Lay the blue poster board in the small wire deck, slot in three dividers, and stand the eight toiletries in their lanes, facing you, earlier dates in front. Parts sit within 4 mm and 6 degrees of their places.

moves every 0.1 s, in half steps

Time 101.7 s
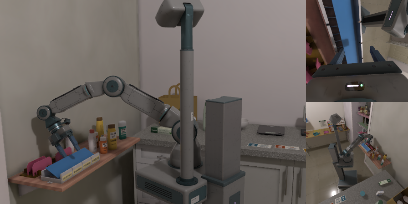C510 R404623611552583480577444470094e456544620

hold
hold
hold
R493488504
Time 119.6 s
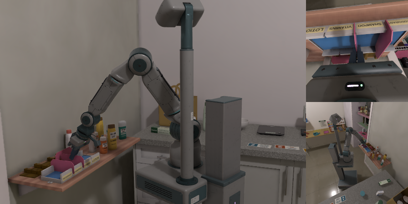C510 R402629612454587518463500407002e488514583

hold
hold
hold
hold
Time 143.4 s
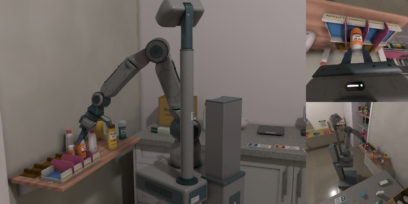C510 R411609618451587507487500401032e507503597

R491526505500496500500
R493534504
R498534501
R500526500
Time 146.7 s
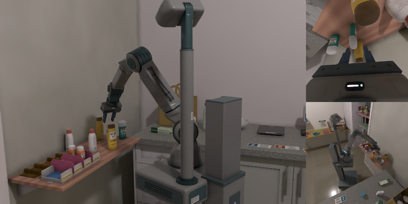C510 R432607710473587541416500445042e486513616

R509508530
R504504514500502500500
hold
hold
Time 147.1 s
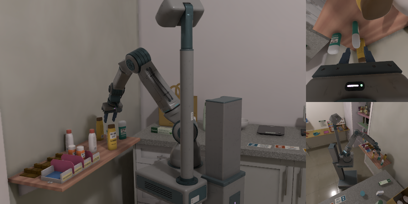C510 R433608713473587542416500446042e484515619

hold
R500514504
R498530508
R496542512
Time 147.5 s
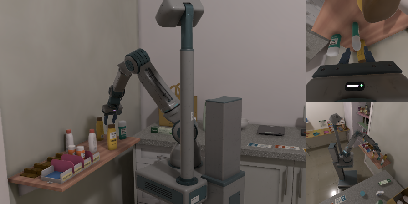C510 R432612714473587542416500446042e483516621

R493544511
R493538509
R497528507
R499514503
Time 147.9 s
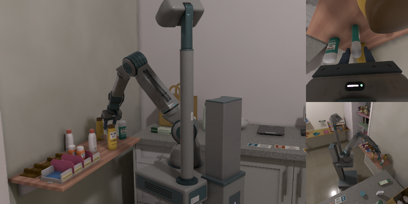C510 R431620716473587542415500447042e480519625

R500504500
R500500500
R500500500502500499479
hold
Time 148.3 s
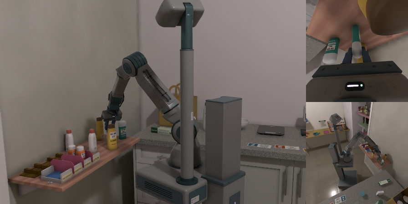C510 R431620716473587542415500447028e480519625

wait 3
R500500500500500500490
hold
hold
R500484500
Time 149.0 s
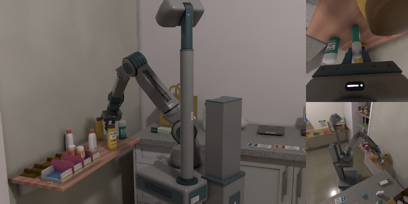C510 R431620715474587542415500447028e480519625

R499464498500498500500
R496442489500494500500
R493426476500490500500
R484420458500482500500
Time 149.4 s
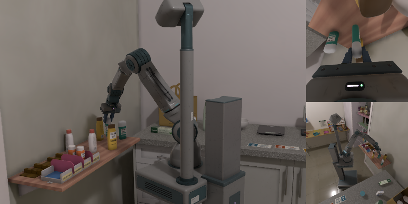C510 R430606712471587541419500441028e484515621

R478420443498472501500
R476430437498466501500
R475442436500462500500
R474452434500462500500e545478485
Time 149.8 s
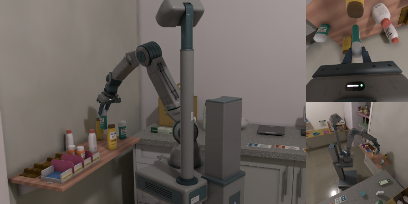C510 R424591698461587532437500422028e497507616

R472456430500462500500
R472458430500462500500
R472460430500462500500
R473462428498462501500
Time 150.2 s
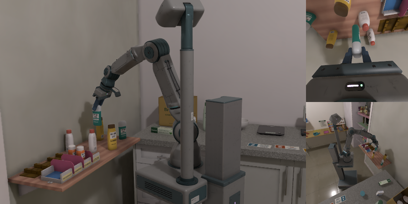C510 R418582682454587519462500408028e505504613

R471466424498462501500
R473470423500462500500
R471476421500462500500
R471484421500462500500
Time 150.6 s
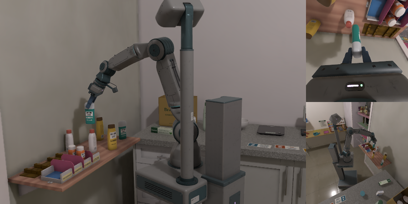C510 R412576665450587505490500401028e510502612

R470492420500462500500
R469498418500462500500
R471502417500462500500
R472508419500462500500
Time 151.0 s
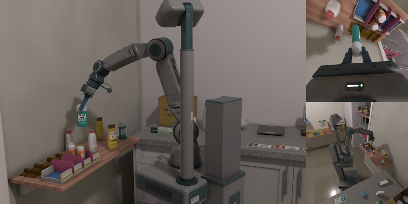C510 R406576647451587491519501402028e510502611

R473510420498462501500
R475512419497462499500e475508489
R475514419499462498500
R472514419500462500500
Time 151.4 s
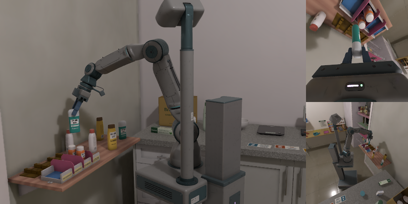C510 R400579629456587477546500411028e505504609

R473514420500464500500
R476514421500464500500
R476516421500462500500
R474520422500462500500
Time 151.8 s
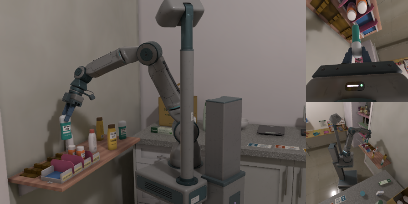C510 R394583611464587466569500428028e498506607

R477522423500462500500
R478528425498462501500
R479534426498462501500
R478548429500466500500
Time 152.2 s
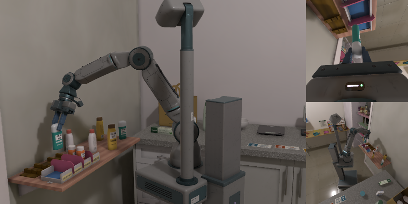C510 R389590595475587456587500451028e488511606

R481560434500470500500e451532480
R488564453500480500500
R496560474500488500500
R501546490
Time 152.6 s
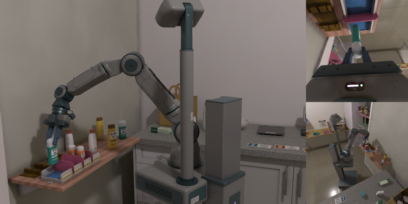C510 R387604586482587453593500463028e479517603

R502532499
R502516499
hold
R501498502
hold
R500500500
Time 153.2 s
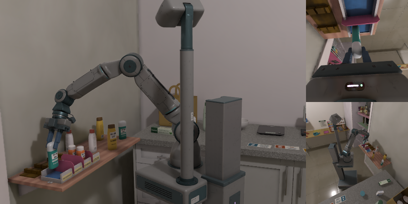C510 R387607586482587453593500463028e478518604

R501510497
R501524495502500499500
R500532496
R501534497
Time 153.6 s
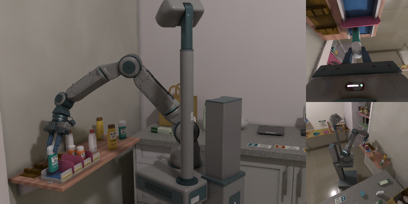C510 R387611585482587454593500463028e476520603

R501526502
R501514502
R500506500
R502504499500500500510
